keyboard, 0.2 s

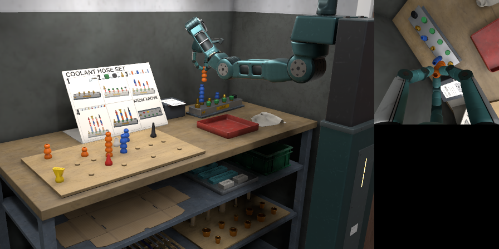R 89 310 1865, 13 95 28, -39 31 -87, 13, tips 0 -15 151, 12 7 152, -13 7 152. Base. Camera 548, 1 31 95, 100 -2 0

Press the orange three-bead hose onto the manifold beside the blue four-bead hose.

> d15 f5 w34 e2 z7 middle -1 0 0
